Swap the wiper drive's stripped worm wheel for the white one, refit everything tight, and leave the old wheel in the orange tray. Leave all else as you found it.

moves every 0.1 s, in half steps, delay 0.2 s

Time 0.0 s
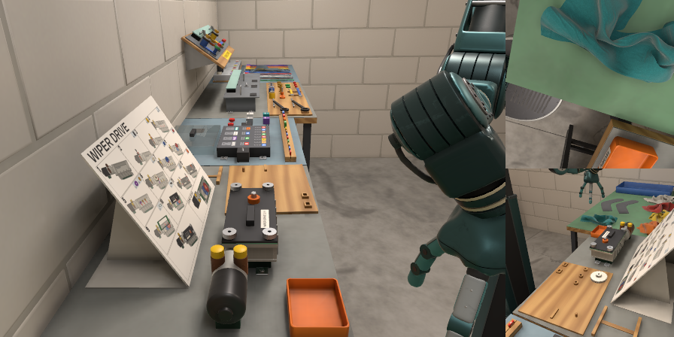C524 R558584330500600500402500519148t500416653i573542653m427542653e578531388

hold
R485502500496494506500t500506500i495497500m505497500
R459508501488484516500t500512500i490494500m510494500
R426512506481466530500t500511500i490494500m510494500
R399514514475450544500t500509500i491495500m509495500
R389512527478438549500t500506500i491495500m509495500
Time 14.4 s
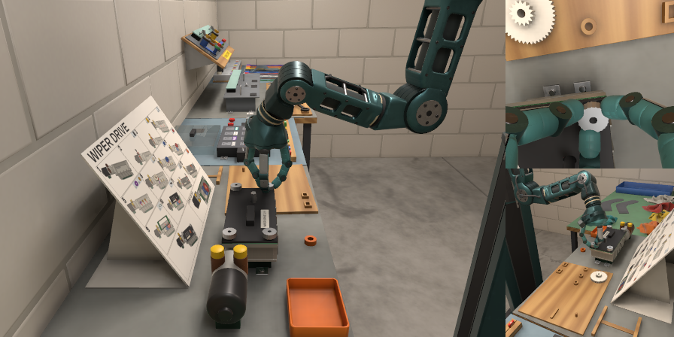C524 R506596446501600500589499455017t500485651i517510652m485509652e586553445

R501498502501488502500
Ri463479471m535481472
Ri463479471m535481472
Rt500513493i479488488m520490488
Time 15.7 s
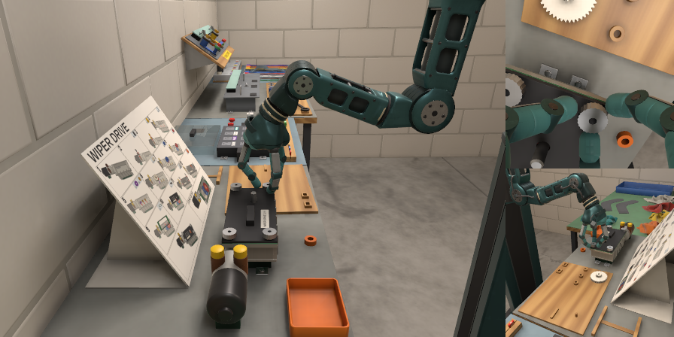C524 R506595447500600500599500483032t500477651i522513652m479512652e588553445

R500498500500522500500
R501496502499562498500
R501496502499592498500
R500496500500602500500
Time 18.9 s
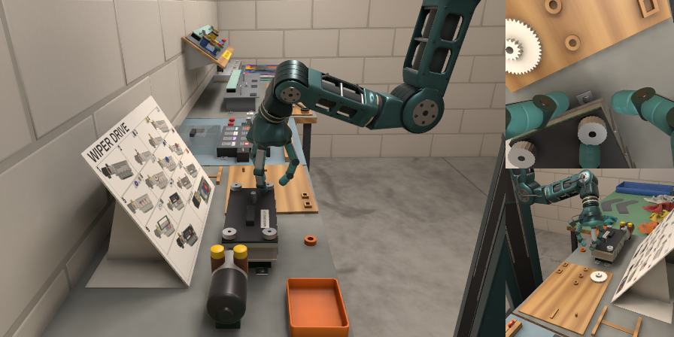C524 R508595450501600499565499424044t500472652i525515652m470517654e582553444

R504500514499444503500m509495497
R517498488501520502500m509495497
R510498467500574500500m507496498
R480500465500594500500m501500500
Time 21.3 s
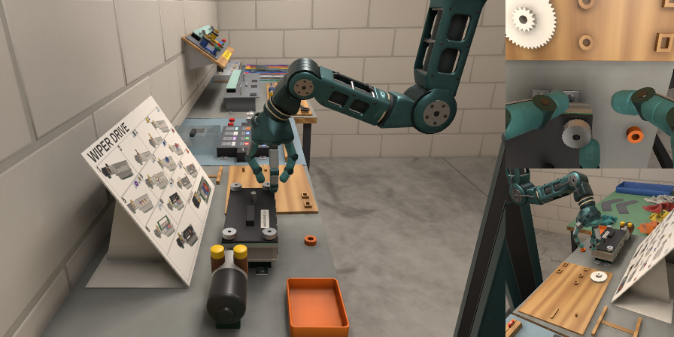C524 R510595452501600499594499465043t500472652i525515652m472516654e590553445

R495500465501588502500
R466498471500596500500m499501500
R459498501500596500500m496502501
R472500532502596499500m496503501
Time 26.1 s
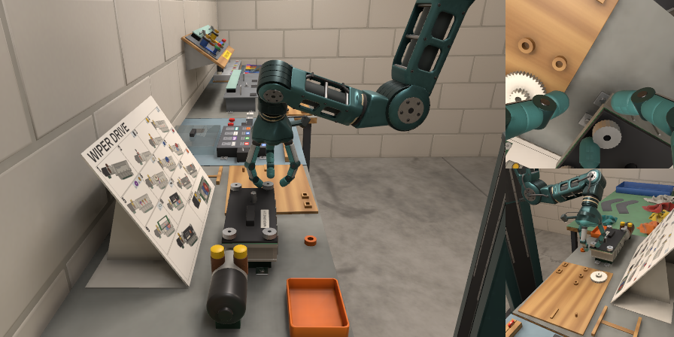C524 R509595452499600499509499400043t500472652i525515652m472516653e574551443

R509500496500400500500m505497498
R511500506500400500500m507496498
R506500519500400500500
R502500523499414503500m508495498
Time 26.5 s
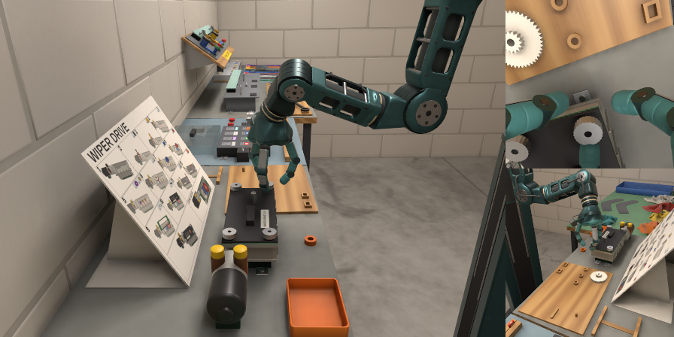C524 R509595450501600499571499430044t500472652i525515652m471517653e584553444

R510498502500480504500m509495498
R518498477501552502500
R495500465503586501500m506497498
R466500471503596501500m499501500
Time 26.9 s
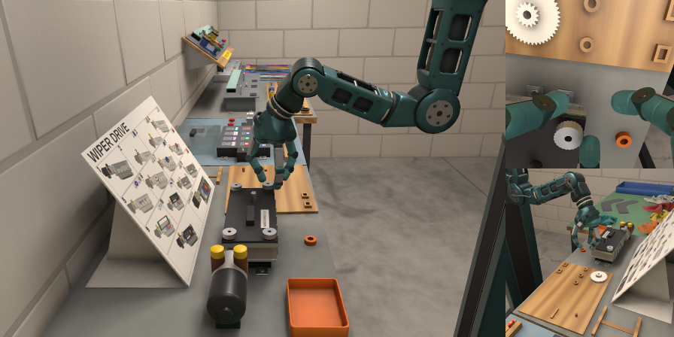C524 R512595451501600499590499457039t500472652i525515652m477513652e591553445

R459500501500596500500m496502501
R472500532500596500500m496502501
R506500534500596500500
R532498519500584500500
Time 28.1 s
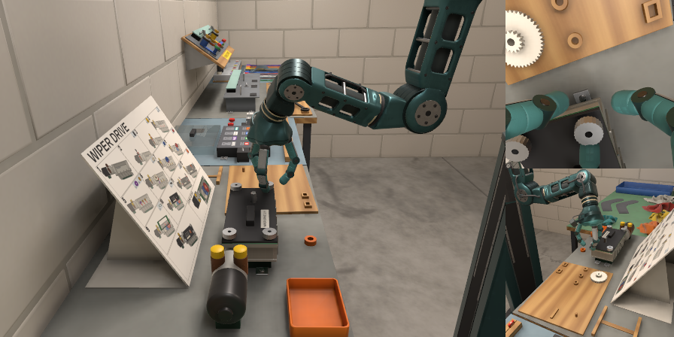C524 R509595450501600499578499437044t500472652i525515652m471517654e586553445

R510498502499480503500m509495497
R517500475501552502500m507496498
R495500465501588502500
R466498471501596502500m498501501
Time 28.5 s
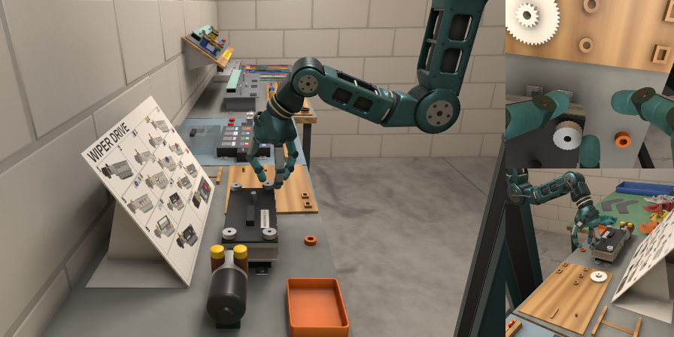C524 R512595450501600500587499450038t500472652i525515652m478513651e591553445

R460498503500596500500m496502501
R472500532500596500500m496502501
R506500533500596500500
R531498517500584500500
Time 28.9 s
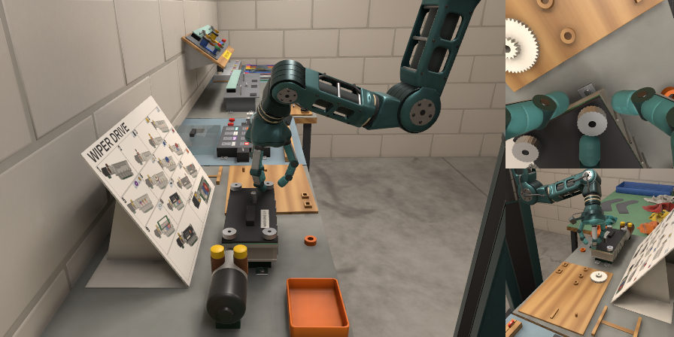C524 R506595449500600500541500409040t500472652i525515652m477513652e579552443

R522498501500516500500
R500500491499444498500
R495502485499410498500
R502502486500400500500m503498499
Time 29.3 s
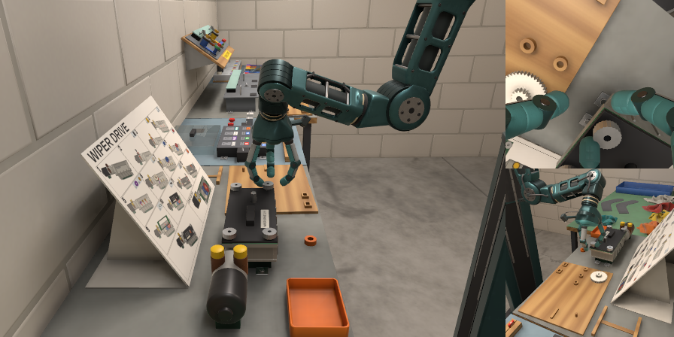C524 R509594452499600500509500400043t500472652i525515652m473516653e575551443

R511500495500398500500m505497499
R513500505500400500500
R508500518501402502500m507496498
R502500523501414502500m508495498
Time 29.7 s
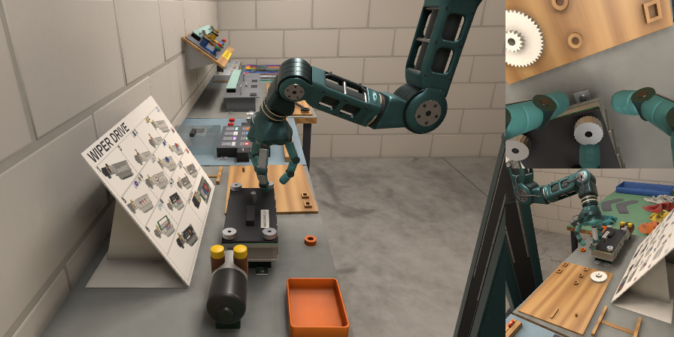C524 R509594450501600499572499430044t500472652i525515652m470517654e584553444

R510498502501480502500m509495497
R517498475501552502500m507496498
R495500465501588502500
R467500469501588502500m498501501
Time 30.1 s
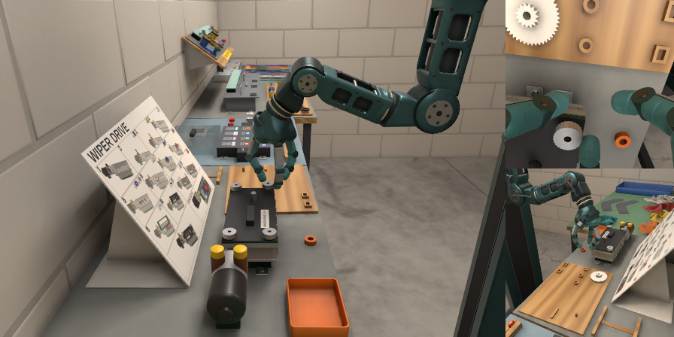C524 R512594451501600500590499457039t500472652i525515652m477513652e590553445

R468498481501556502500m496502501
R486498493500522500500m496502501
R498500501
hold
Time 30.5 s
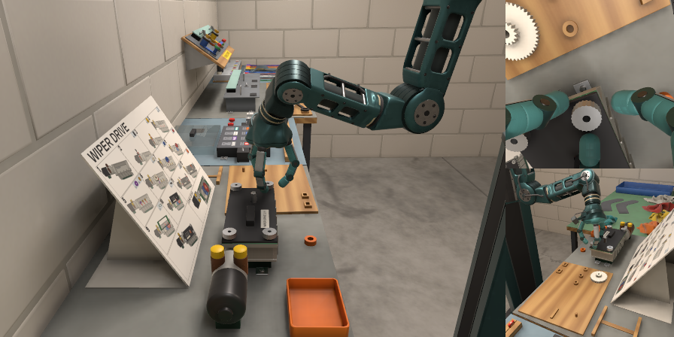C524 R507594446500600500558500419040t500472652i525515652m477514652e581552443

R500500504500506500500
R491500519500538500500
R488500536500574500500
R507500532500592500500
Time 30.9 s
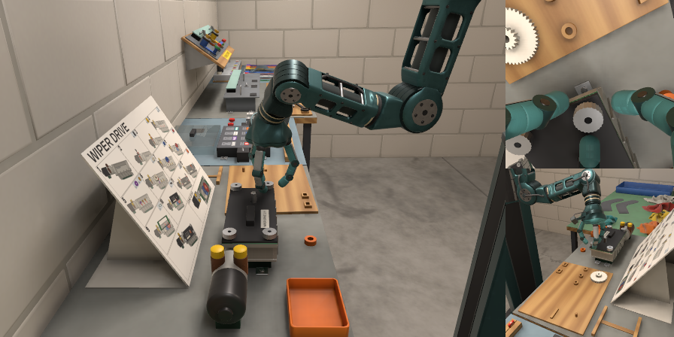C524 R507594448500600500548500412041t500472652i525515652m475514652e578552443

R530500518500584500500
R522500501500516500500
R500500491500444500500
R496500486501410497500
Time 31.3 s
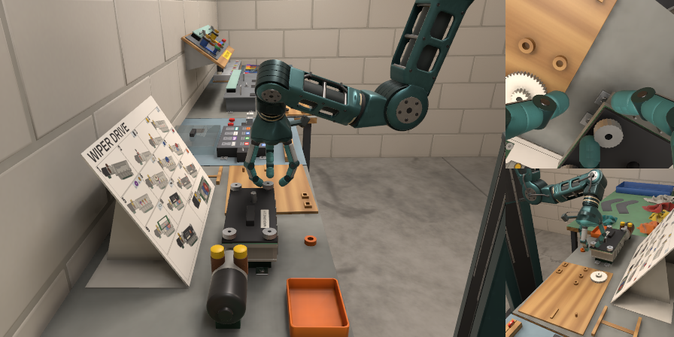C524 R509594452499600499499499400042t500472652i525515652m474515653e574551443

R502500486501400497500m503498499
R510502493500398500500m505497499
R513500505500400500500
R508500518500402500500m507496498
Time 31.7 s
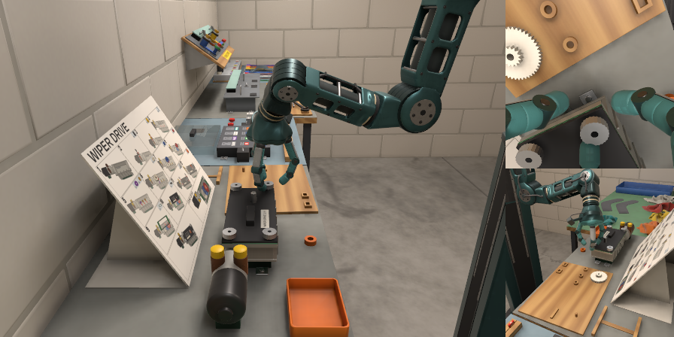C524 R508594450501600500558499419044t500472652i525515652m471517653e581552444

R500498524499414503500m507496498
R508498503500480504500m507496498
R516500476501554502500
R494498466500596500500m501499500
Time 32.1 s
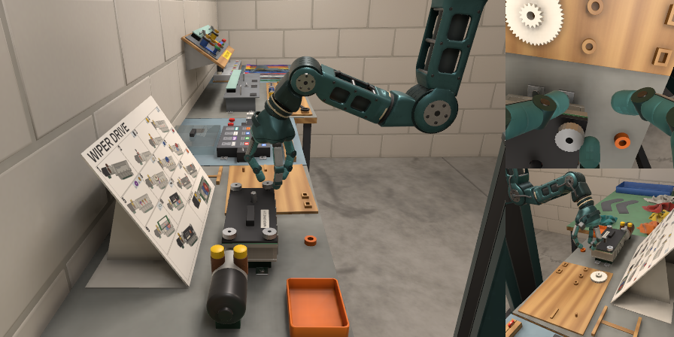C524 R510594453501600500594499467041t500472652i525515652m475514652e589553445

R464494472501612502500m498501501
R465498485502616499500m497502501
R483502496502608499500m498501500
R496502502500570500500
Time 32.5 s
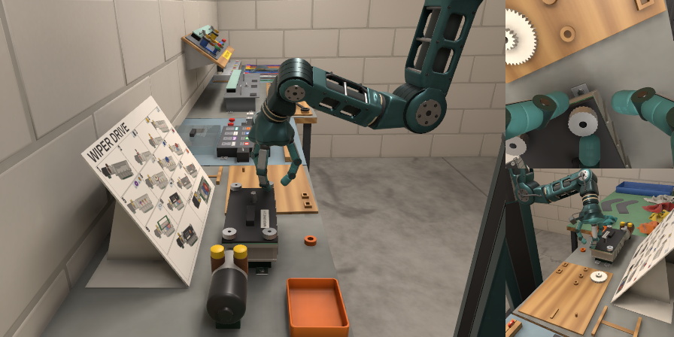C524 R508594447500600499550500414039t500472652i525515652m477513652e582553443

hold
hold
hold
Rt500503500i498499500m502499500
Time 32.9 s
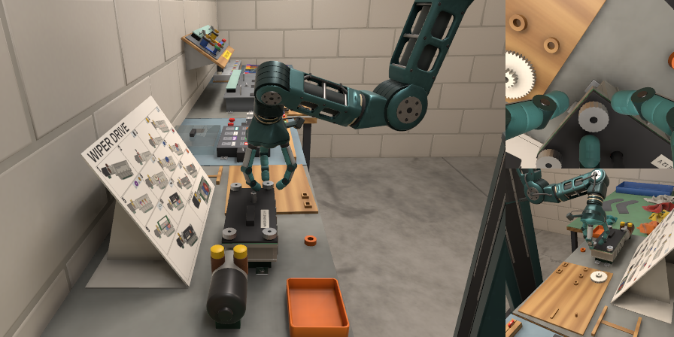C524 R507594447500600500511500401041t500472652i525515652m475514652e572550441

Rt500505500i496498500m504498500
Rt500505500
Rt500505500i496498500m504498500
Rt500505500i496498500m504498500
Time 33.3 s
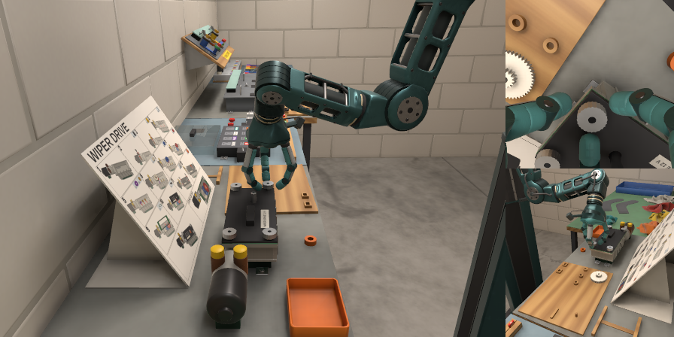C524 R507594447500600500511500401033t500476652i522513652m478513652e572550441

Rt500505500i496498500m504498500
Rt500505500i496498500m504498500
Rt500505500i496498500m504498500
Rt500500499i496498500m499500500
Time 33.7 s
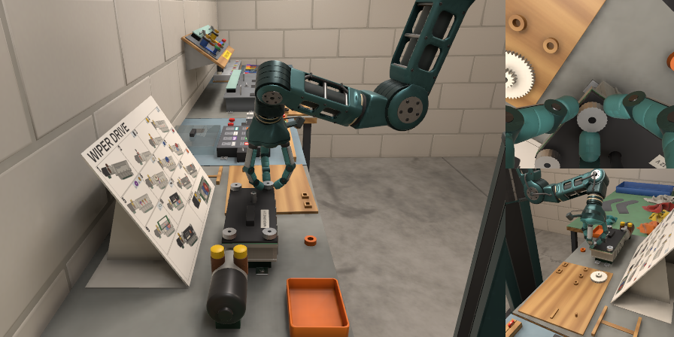C524 R507594447500600500511500401023t500482653i518511652m482510652e572550441

Rt500504498i495497498m505497498
Rt500511495i487493493m513492493
Rt500513494i485492491m516491491
Ri486492492
R500496500i486492492
R500494500i485492492m515491492
R500494500t500513494i484491491m516490491
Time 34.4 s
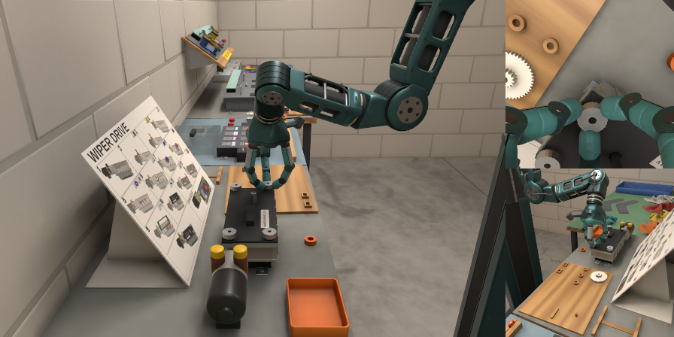C524 R507594447500600500511500401019t500484652i516510652m484509652e572550441

Rt500514493i482490489m518489489
Rt500516492i480488488m520488488
hold
R504498498
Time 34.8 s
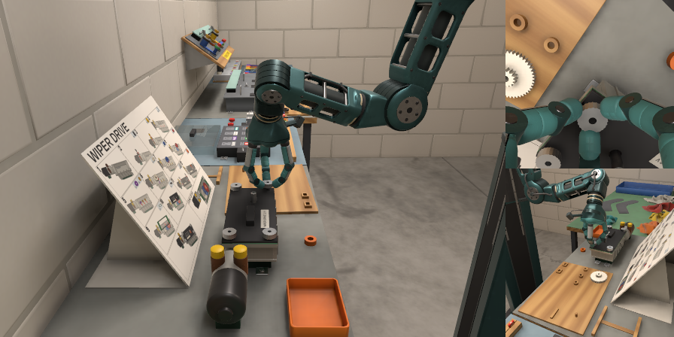C524 R507594447500600500511500401019t500484652i516509652m484509652e572550441

R519490494500494500500
R544484485500486500500
R580494473500486500500
R604512467500492500500
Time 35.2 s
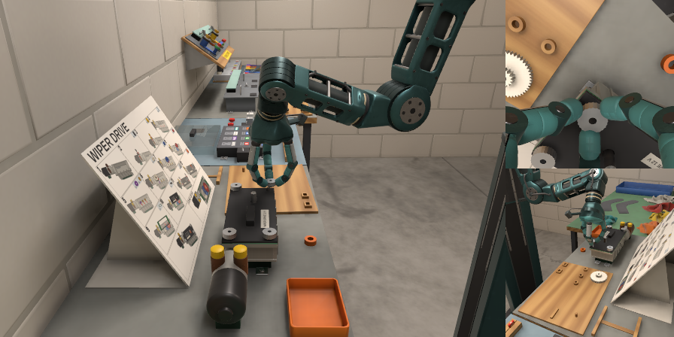C524 R511592445500600500516500401019t500484652i516509652m484509652e577551441

R588550472500500500500
R554586483499506498500
R523600492499508498500
R504594498500510500500
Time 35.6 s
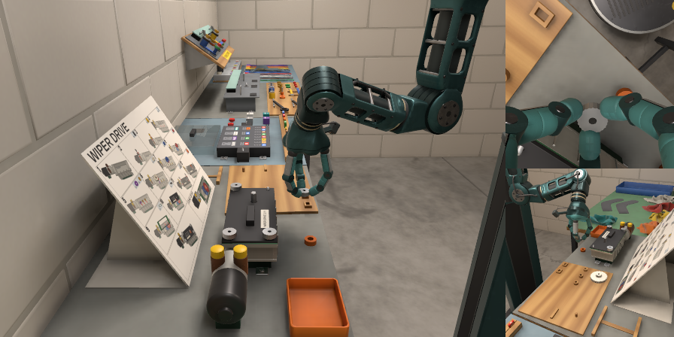C524 R528599440499600500518500402019t500484652i516509652m484509652e591553444

R497570499500510500500
R500542500500508500500
R502518499
R502506499500502500500
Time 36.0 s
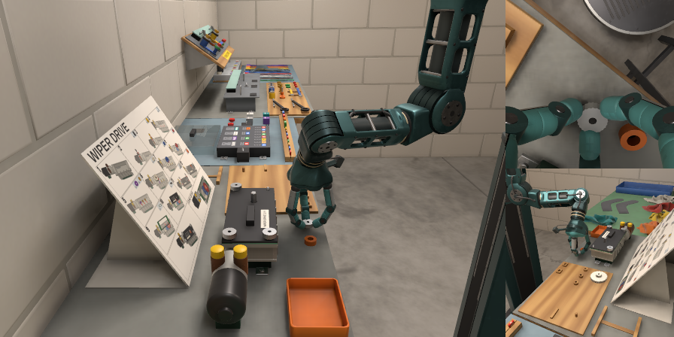C524 R529617439500600500511500401019t500484652i516509652m484509652e593553445

R500500500
hold
Rt500512494i484491491m516491491
Rt500504499i494497498m506497498
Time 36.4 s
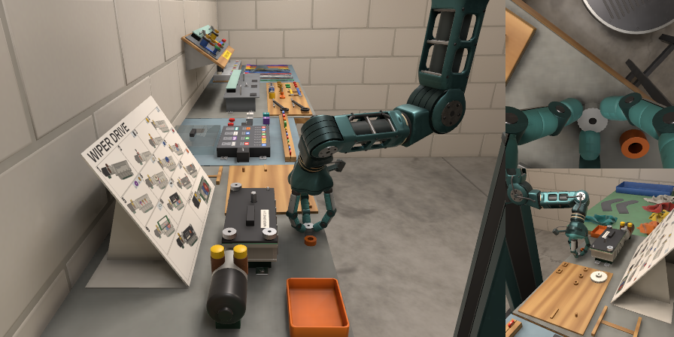C524 R529618439500600500510500401019t500484652i516509652m484509652e593553444

Rt500499500i501500500m499500500
Rt500499500
Rt500498500i501501500m499501500
Rt500498500i502501500m498501500
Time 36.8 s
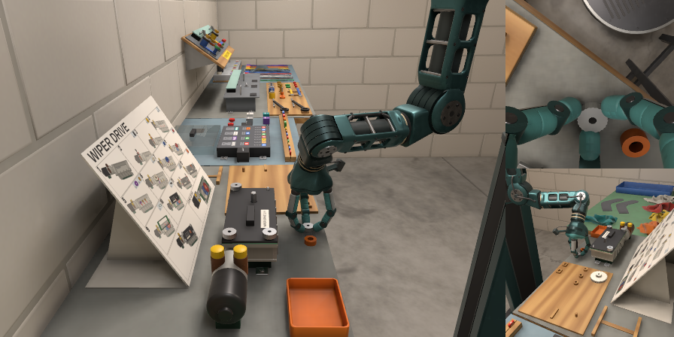C524 R529618439500600500510500401022t500483652i518510652m482510652e593553444

Rt500493500i505503500m495503500
Rt500491500i507504500m493504500
Rt500492500i505503500m495503500
hold
R500496500500498500500
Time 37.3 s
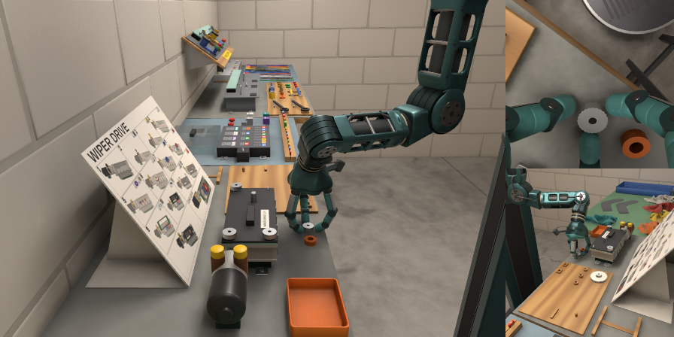C524 R529618439500600500510500401033t500476652i522513652m478513652e593553444

R500476500500492500500
R500450500500484500500
R500418500498478501500
R497396497500478500500
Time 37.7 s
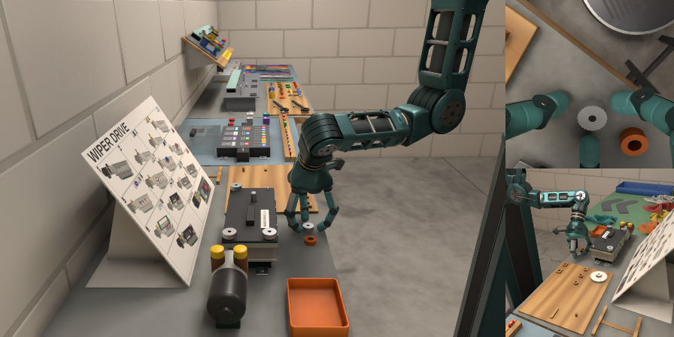C524 R529616439500600500513500401040t500472652i525514652m475514652e593554445

R481396482500476500500
R461410460500476500500
R435444437500482500500
R419478420499490498500
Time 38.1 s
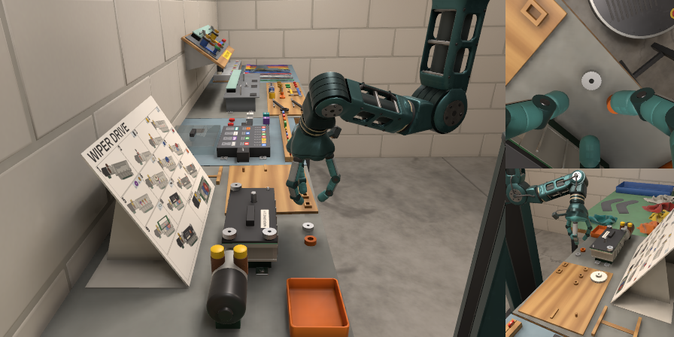C524 R528596438499600500529500404040t500472652i525514652m475514652e593553444

R412496414
R411500412500504500500
R414500413500508500500
R416498414498510501500
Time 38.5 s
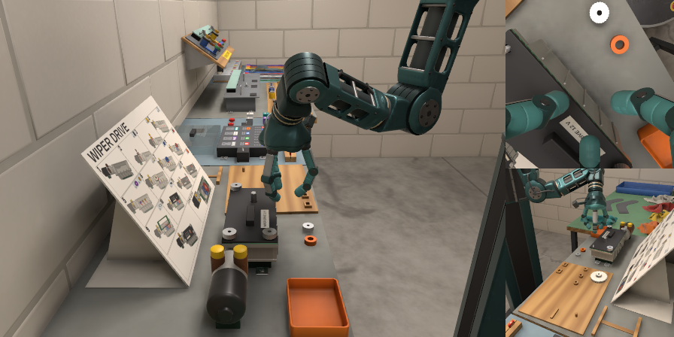C524 R512588422500600500537500407040t500471652i525514652m475514652e574550435

R426498426499510503500
R439500442501512502500
R461500460500514500500
R480500478498514501500
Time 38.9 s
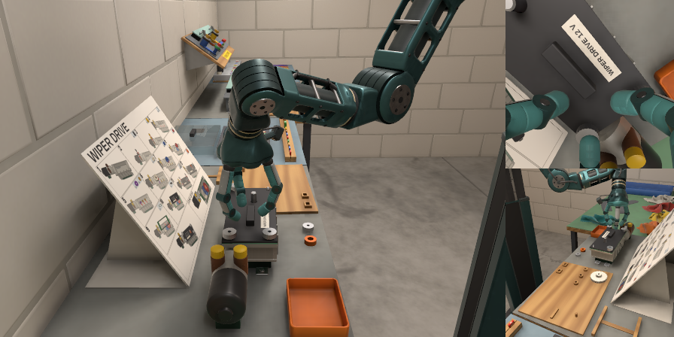C524 R494588404500600500531500405040t500471652i525514652m475514652e555540421

hold
hold
R501500502500502500500
hold
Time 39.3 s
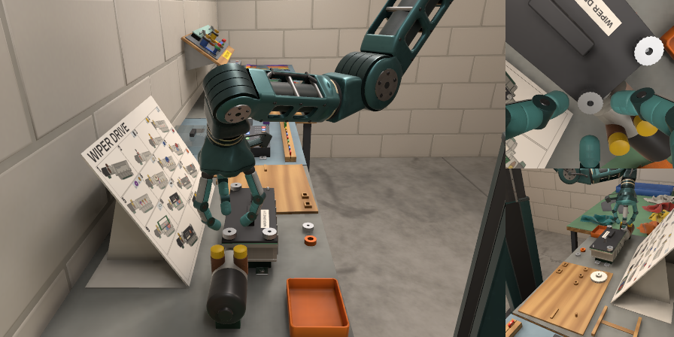C524 R488588398500600500523500403040t500471652i525514652m475514652e548534416

R500500500500500500500
hold
hold
R501516502
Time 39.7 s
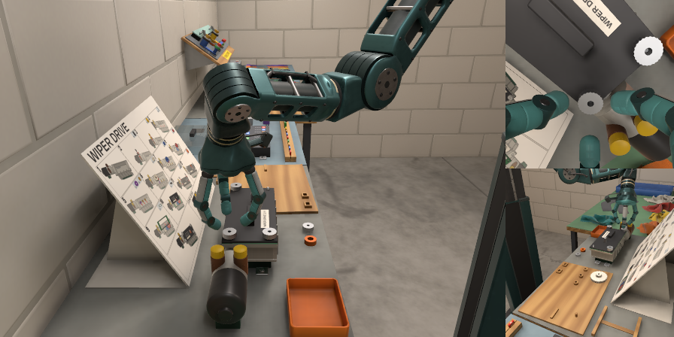C524 R488588399500600500522500402040t500471652i525514652m475514652e548534416

R499532503
R498534501
R497526499
R500514500
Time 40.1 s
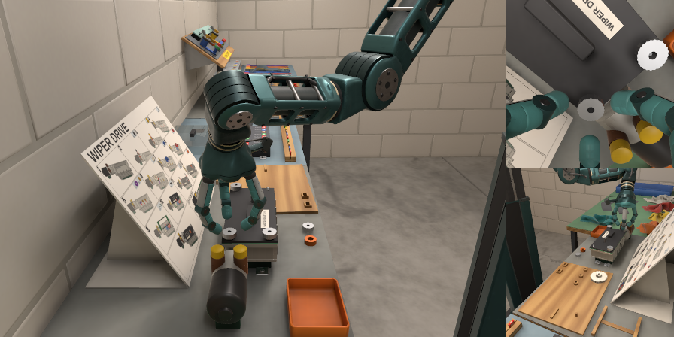C524 R488593399500600500522500403040t500471652i525514652m475514652e548533416

hold
hold
Rt500503500i498499500m502499500
R500500500t500505500i496498500m504498500
